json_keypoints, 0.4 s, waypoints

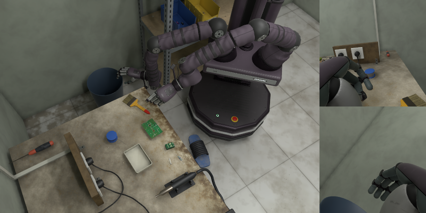R 183 -769 390, 11 -75 -65, 5 -65 76, 56, tips 15 6 140, 21 78 140, 4 77 140, -12 78 135, -27 81 121. L 526 -449 764, 2 -61 -79, -86 39 -32, 21, tips 15 -16 122, 16 -68 123, 7 -35 79, -9 -32 70, -22 -32 63. Camera 1314 -189 1965, -52 -14 -84, -26 97 0
{"right": {"points": [170.6, -678.7, 468.5, 181.3, -743.9, 361.3, 185.1, -793.4, 418.8], "thumb": [15.4, 6.5, 139.7], "index": [21.2, 77.7, 140.4], "middle": [3.5, 77.2, 140.4], "ring": [-12.4, 78.3, 135.5], "little": [-27.4, 81.2, 120.6]}, "left": {"points": [524.4, -375.6, 859.3, 509.0, -440.9, 757.8, 544.0, -456.7, 770.8], "thumb": [15.4, -16.0, 121.6], "index": [15.6, -67.7, 122.9], "middle": [6.9, -35.3, 79.5], "ring": [-8.8, -32.3, 69.7], "little": [-22.0, -31.8, 62.6]}}

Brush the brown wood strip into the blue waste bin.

{"done": true}
